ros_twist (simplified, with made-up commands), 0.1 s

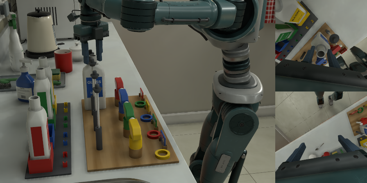R 371 -190 317, 0 0 -100, 0 100 0, 110. L 480 185 191, 0 -1 -100, -65 -76 0, 42. Base. Camera 166 1354 569, 13 -91 -38, -99 -14 0

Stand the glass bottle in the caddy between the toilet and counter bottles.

right_twist: {linear: {x: 0.000, y: 0.000, z: 0.000}, angular: {x: 0.00, y: 0.00, z: 0.00}}
right_gripper: {position: 0.110}
left_twist: {linear: {x: 0.001, y: -0.001, z: -0.003}, angular: {x: 0.00, y: 0.00, z: 0.00}}
left_gripper: {position: 0.002}
cmd_vel: {linear: {x: 0.000, y: 0.000}, angular: {z: 0.00}}
